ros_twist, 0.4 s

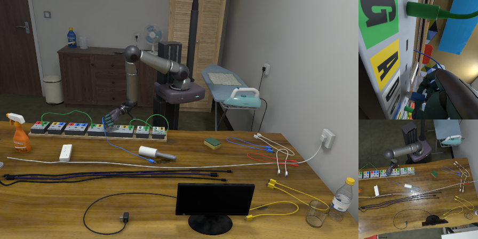R -8 -506 831, -36 -80 -49, 90 -43 5, 2, tips 15 34 106, 19 58 109, 6 45 63, -10 43 56, -22 42 51. Base. Camera 1530 -936 1647, -76 49 -43, 51 85 7

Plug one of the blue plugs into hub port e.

twist: {linear: {x: 0.000, y: 0.001, z: -0.011}, angular: {x: -0.02, y: 0.00, z: 0.00}}
gripper: {position: 0.000}
thumb: {thumb_x: 0.000, thumb_y: 0.000, thumb_z: 0.000}
index: {index_x: 0.000, index_y: 0.000, index_z: 0.000}
middle: {middle_x: 0.000, middle_y: 0.000, middle_z: 0.000}
ring: {ring_x: 0.000, ring_y: 0.000, ring_z: 0.000}
little: {little_x: 0.000, little_y: 0.000, little_z: 0.000}
cmd_vel: {linear: {x: 0.000, y: 0.000}, angular: {z: 0.000}}
